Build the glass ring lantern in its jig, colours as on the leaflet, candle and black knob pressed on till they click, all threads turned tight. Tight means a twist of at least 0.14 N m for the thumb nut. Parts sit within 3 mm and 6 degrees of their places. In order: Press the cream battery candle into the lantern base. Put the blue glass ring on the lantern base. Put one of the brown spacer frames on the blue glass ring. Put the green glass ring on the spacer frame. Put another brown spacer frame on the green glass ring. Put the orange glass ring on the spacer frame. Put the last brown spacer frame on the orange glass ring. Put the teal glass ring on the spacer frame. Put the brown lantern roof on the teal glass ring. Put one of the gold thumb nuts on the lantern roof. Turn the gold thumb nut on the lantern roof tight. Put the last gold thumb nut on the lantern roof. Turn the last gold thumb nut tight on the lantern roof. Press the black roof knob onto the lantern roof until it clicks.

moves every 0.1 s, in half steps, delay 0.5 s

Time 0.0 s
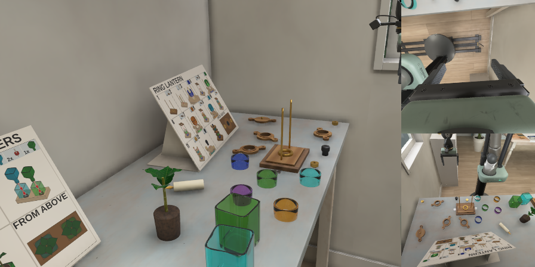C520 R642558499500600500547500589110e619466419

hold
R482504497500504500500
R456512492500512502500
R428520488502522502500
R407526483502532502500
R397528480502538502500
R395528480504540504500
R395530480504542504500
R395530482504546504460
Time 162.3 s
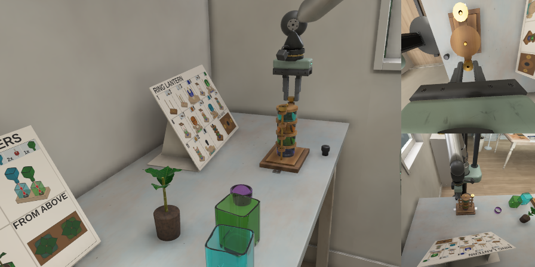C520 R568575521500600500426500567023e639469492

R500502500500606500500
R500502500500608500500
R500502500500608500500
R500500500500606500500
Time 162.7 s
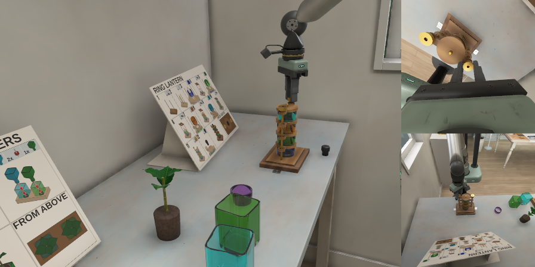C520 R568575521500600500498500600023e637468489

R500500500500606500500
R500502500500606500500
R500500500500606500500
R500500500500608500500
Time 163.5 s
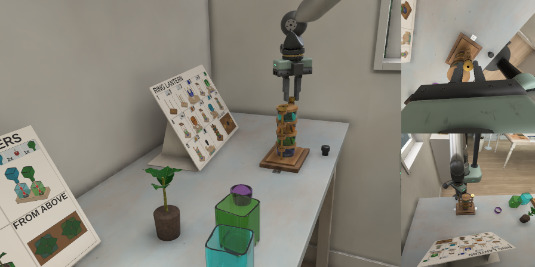C520 R568575521500600500600500497023e634467484

R500500500500608500500
R500500500500600500500
R500500500500562500500
hold
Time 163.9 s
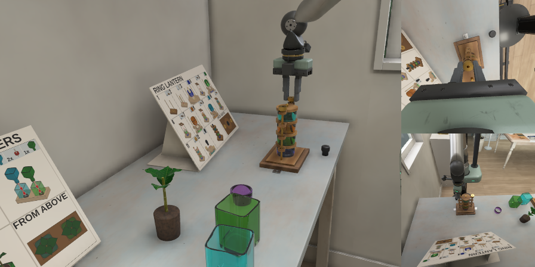C520 R568576521500600500566500425023e633467482

hold
R500500500500500500500
hold
R500500500500500500510
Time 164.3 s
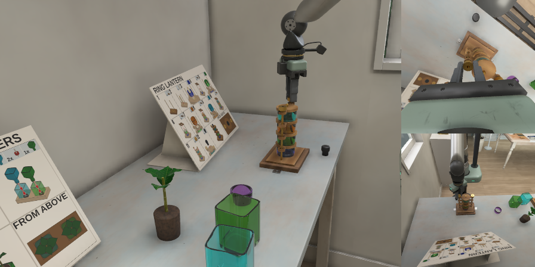C520 R568576521500600500498500400023e632467481

hold
hold
hold
R500500500500492500500
R500500500500456500500
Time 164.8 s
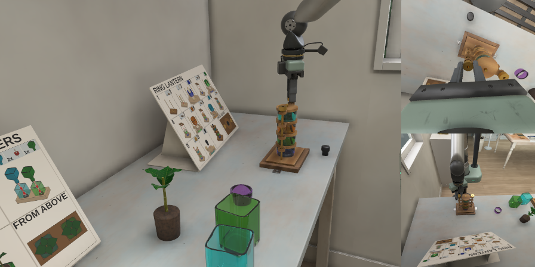C520 R568576521500600500494500400026e632467481

R500500500500416500500
R500500500500398500500
R500500500500394500500
R500502500500394500500
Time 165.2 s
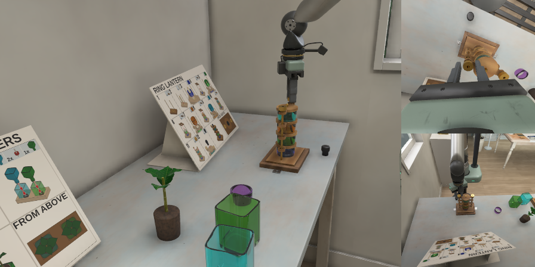C520 R568576521500600500495500400033e632467481

R500502500500396500500
R500500500500394500500e508502514
R500500500500394500500
R500500500500394500500
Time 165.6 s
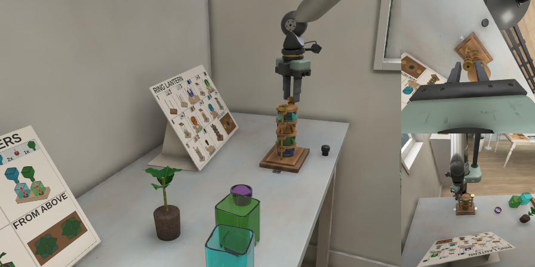C520 R568575521500600500562500422033e633467482

R500500500500394498500
R500500500500396498500
R500500500500396500500
R500500500500394500500
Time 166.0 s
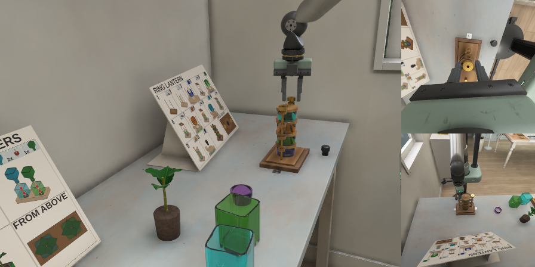C520 R568576521500600500600500490033e634467484

R500500500500394500500
R500500500500396500500e511502518
R500500500500396500500
R500500502500394500500
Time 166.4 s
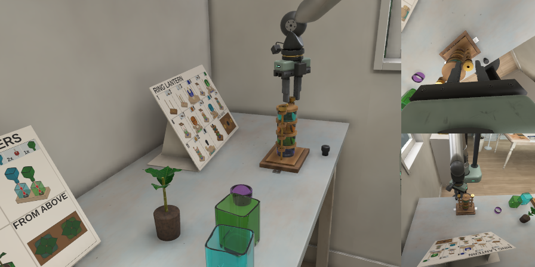C520 R568576521500600500576500565033e635468486

R500500500500394500500
R500500500500394500500
R500500500500394500500
R500500500500396500500
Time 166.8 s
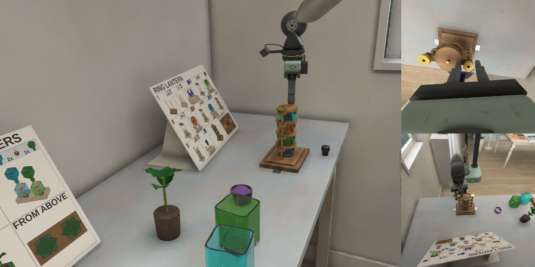C520 R568576521500600500507500600033e637468489

R502500500500396500500
R500500500500394500500e515508527
R500500500500394500500
R500500500500396500500
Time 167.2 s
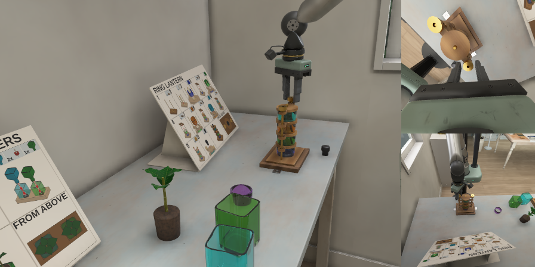C520 R568576521500600500432500573033e639469492

R500500500500404500500
R500500500500440500500
R500500500500478500500
hold
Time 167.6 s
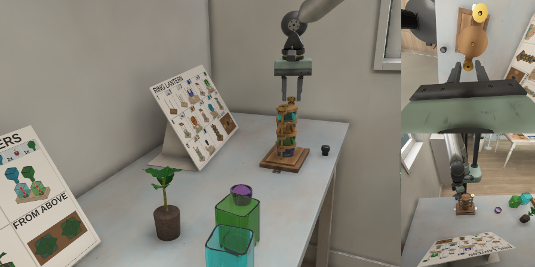C520 R568576521500600500400500502033e642470498

hold
R500500500500502500485
hold
hold
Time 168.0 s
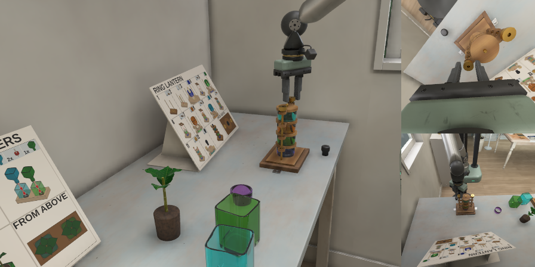C520 R568576521500600500410500456033e644472501

R500500500
R500500500500506500500
R500500500500544500493
R500500500500586500504
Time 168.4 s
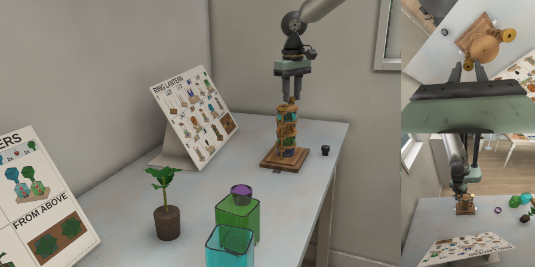C520 R568576521500600500410500457023e644471501

R500500500500602500500
R500500500500604500500
R500500500500606500500
R500500500500606500500
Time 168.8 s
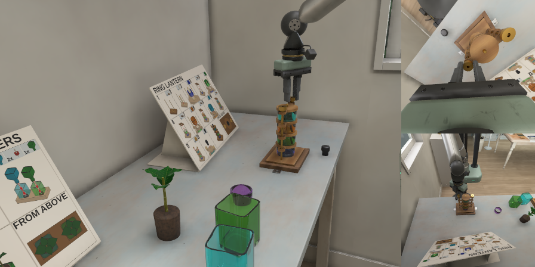C520 R568576521500600500405500470023e643471500

R500500500500606500500
R500500500500606500500
R500500500500604500500e494498490
R500500500500604500500
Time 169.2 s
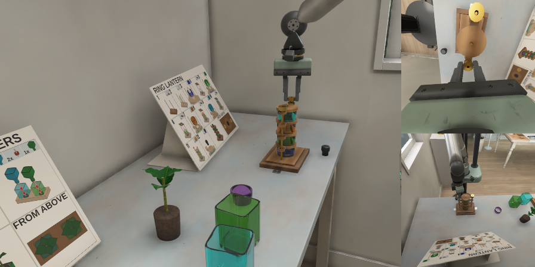C520 R568576521500600500412500547023e640469494

R500500500500606500500
R500500500500606498500
R500500500500606500500
R500500500500604500500
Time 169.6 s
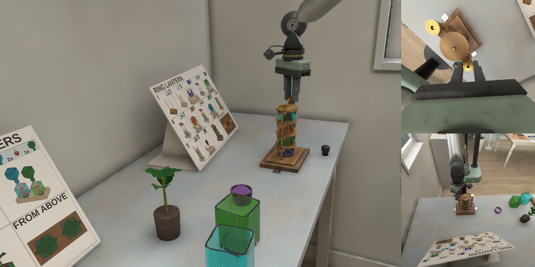C520 R568576521500600500472500596023e638468490

R500500498500604500500
R500500498500606500500
R500500498500606500500
R500500500500606500500
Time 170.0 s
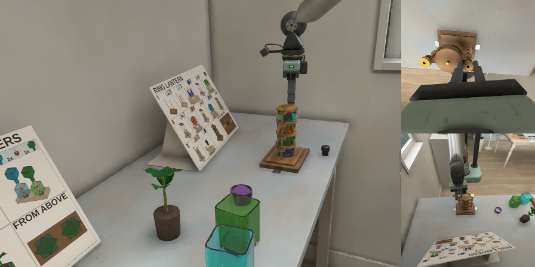C520 R568576521500600500550500587023e636468487

R500500500500606500500
R500500498500604500500
R500500498500604500500e498500498
R500500498500606500500
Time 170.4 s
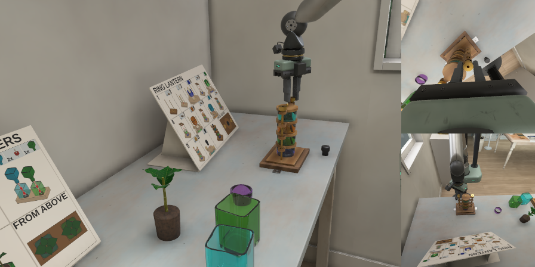C520 R568576521500600500594500534023e635468485

R500502500500606500500
R500500500500606500500
R500500500500606500500
R500500500500598500500
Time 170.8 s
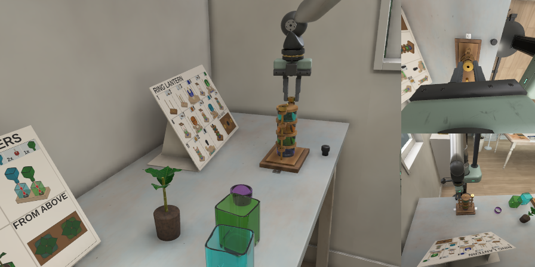C520 R568576521500600500585500447023e633467483

R500500500500560500500
R500500500500520500500
hold
hold
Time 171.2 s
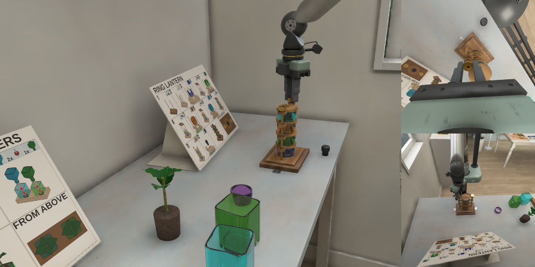C520 R568576521500600500521500402023e632467481

R500500500500500500510
hold
hold
hold
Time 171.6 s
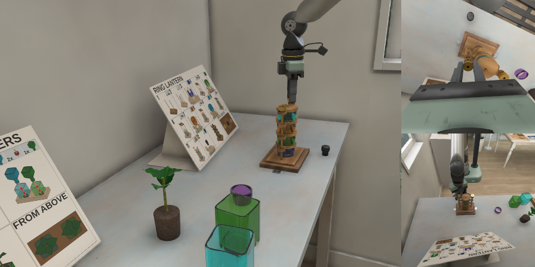C520 R568576521500600500494500400023e632467481

R500500500500476500500
R500500500500432500500
R500500500500404500500
R500500500500396500500
R500500500500394500500
